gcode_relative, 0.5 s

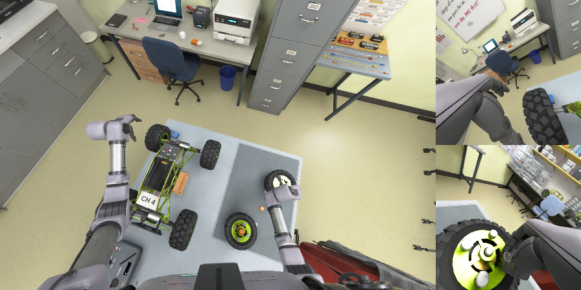R 264 -420 857, 0 0 -100, 6 -100 0, 14, tips 10 32 124, 22 60 125, 5 61 125, -12 41 58, -27 39 54. L 593 424 1073, 0 0 -100, -100 0 0, 96, tips 15 12 123, 26 -105 124, 5 -106 125, -16 -106 122, -40 -102 103. Base. Camera 216 -2 1773, 36 -1 -93, -4 -100 0

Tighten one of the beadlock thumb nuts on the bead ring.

T1 G91 G1 X-0.5 Y0.0 Z3.8 A0.0 B0.1 C1.7 S24.0
T1 M100 (thumb) 1.8 -5.7 0.2
T1 M100 (index) 0.5 6.3 -0.2
T1 M100 (middle) 0.0 4.8 0.0
T1 M100 (ring) 0.0 -1.0 3.4
T1 M100 (little) 0.0 -1.0 1.9
